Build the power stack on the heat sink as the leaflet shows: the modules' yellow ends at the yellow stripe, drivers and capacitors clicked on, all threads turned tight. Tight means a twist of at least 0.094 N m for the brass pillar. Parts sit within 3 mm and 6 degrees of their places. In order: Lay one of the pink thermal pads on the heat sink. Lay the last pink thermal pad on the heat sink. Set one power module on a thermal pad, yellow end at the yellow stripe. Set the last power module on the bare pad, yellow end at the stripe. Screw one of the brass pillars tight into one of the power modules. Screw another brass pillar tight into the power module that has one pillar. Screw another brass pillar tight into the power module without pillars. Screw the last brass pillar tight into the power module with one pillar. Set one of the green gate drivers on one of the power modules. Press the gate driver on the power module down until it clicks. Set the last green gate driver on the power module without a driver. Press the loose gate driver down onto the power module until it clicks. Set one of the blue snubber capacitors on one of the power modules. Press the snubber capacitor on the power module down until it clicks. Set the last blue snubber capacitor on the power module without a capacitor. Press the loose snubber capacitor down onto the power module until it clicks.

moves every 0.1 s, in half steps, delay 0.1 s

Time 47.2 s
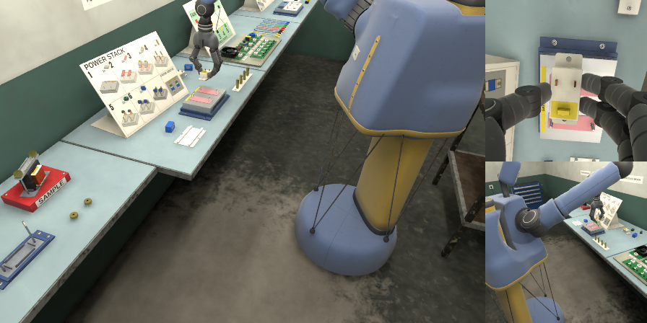C539 R460659597498600501592502460029t500473676i515524678m485525678e520545686

R493494456504576490500e477486442
R491494454506576491500e475494443
R493498454506576491500e477494440
R493500456507576491500e477494438
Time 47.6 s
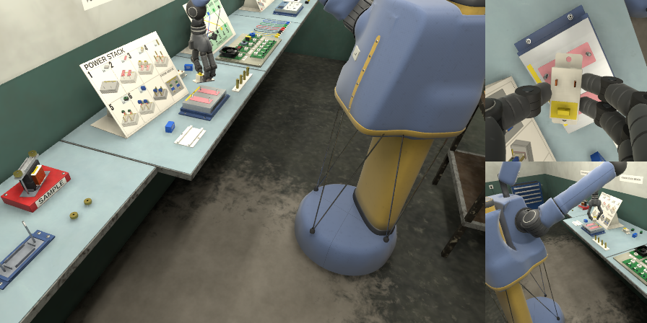C539 R458659588506600502557498418029t500473676i515524678m485525678e515543674

R493500456510576489500e473506441
R493504456512576488500e474502433
R493510456514574488500e474506431
R493512456516572490500e472516435
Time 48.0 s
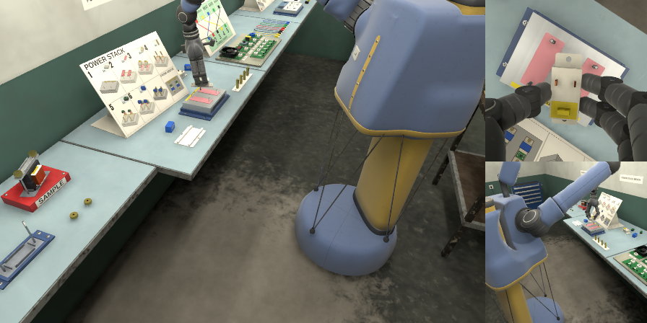C539 R456660579516599503505502400029t500473676i515524678m485525678e510542661

R495518465513558492500e478514444
R497526477509538495500e484510459
R500522490505520497500e489512478
R503510496
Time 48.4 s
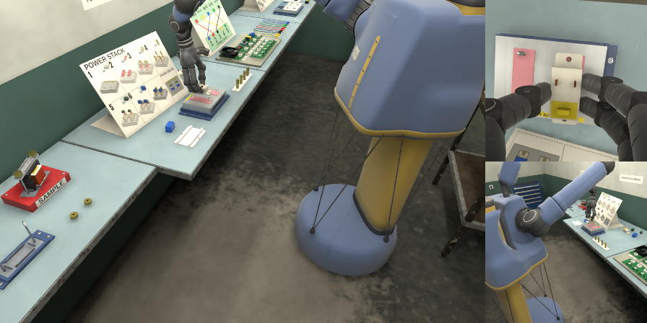C539 R455665573523597504469511406029t500473676i515524678m485525678e506544649

hold
hold
hold
R502498498498500502500
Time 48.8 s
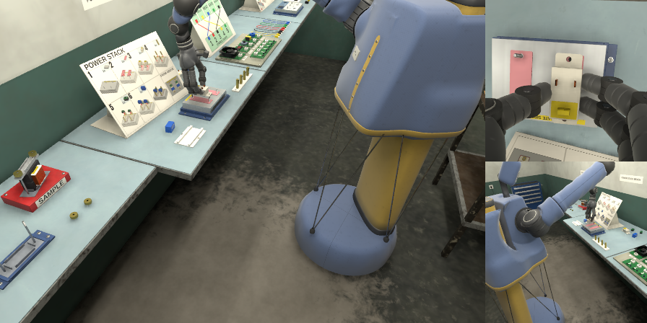C539 R455666573523597504468511406029t500473676i515524678m485525678e505545649

R500502498495500503500
R500504498495500503500
R502506498
R504508499
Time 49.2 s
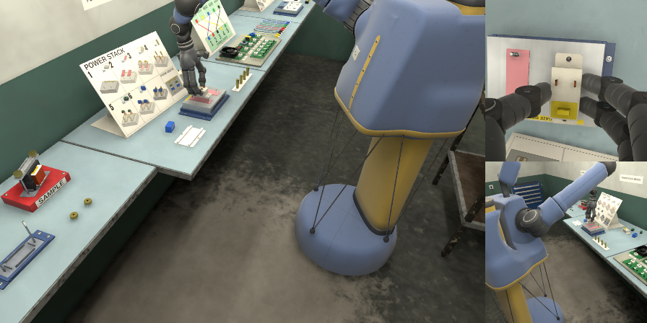C539 R455667573522598501468509406029t500473676i515524678m485525678e505546651

R503510496
R502508498
R502496498
hold
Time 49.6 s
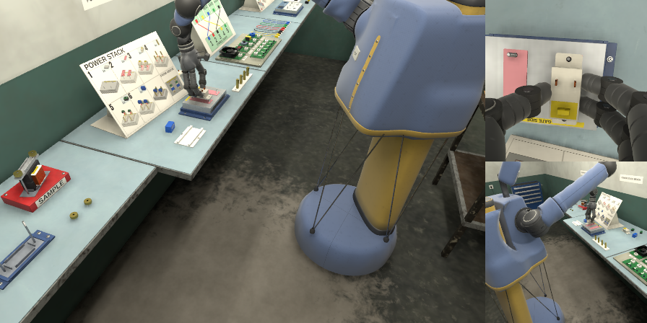C539 R455669573522598501468509406029t500473676i515524678m485524678e505547652

hold
hold
hold
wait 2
R502492498
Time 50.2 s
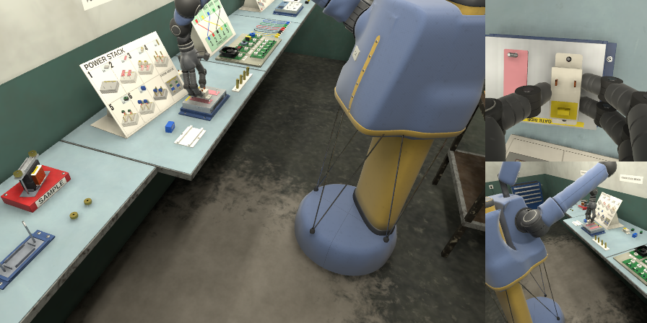C539 R455669573522598501468508406029t500473676i515524678m485524678e505547652

R502490498
hold
R500502498
R500506498
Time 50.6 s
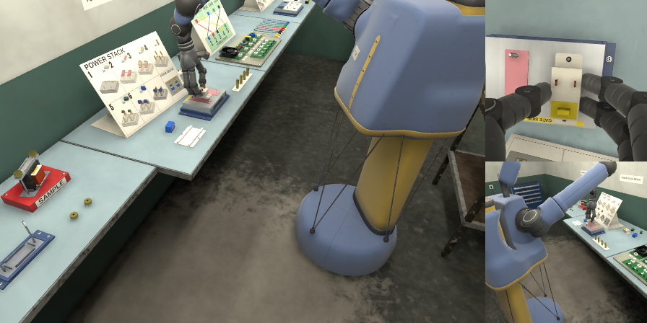C539 R455668573522598501468508406029t500473676i515524678m485524678e505546652

R502508498
R502496498
hold
hold
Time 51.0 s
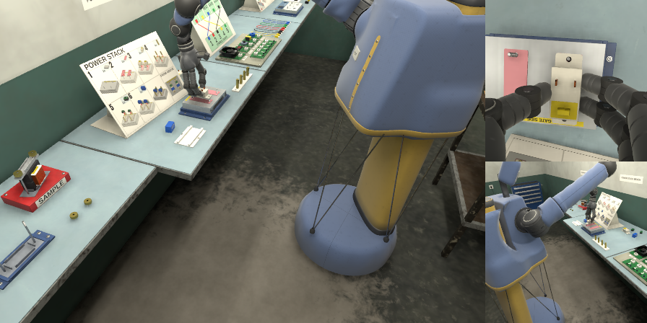C539 R455668573522598501468508406029t500473676i515524678m485524678e505547652

hold
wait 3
R502494500
hold
R502498498
